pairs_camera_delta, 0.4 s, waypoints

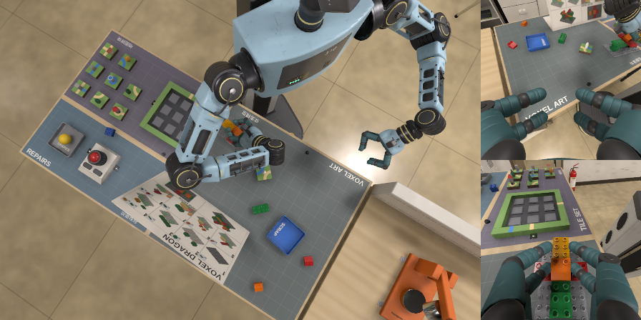R -20 -120 1060, -61 -43 66, 65 -75 11, 22, tips 19 -19 131, 19 19 131, -19 20 131, -19 -21 131. L 422 -12 956, -66 47 58, -49 -86 13, 34, tips 19 25 109, 19 -25 110, -19 -25 110, -19 25 110. Base. Camera 1115, -1 -15 -99

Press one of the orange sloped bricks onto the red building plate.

R: position x=+0 y=+1 z=+12 rotation rx=+0.0 ry=+0.2 rz=+0.5 grip=-1 thumb thumb_x=+0 thumb_y=+0 thumb_z=+0 index index_x=+0 index_y=+0 index_z=+1 middle middle_x=+0 middle_y=-30 middle_z=-14 ring ring_x=+0 ring_y=+31 ring_z=-15 | L: position x=+0 y=+0 z=+0 grip=-1 thumb thumb_x=+0 thumb_y=+0 thumb_z=+0 index index_x=+0 index_y=+0 index_z=+0 middle middle_x=+0 middle_y=+0 middle_z=+1 ring ring_x=+0 ring_y=+1 ring_z=+0 | base forward=+0 left=+0 turn_left=+0.0
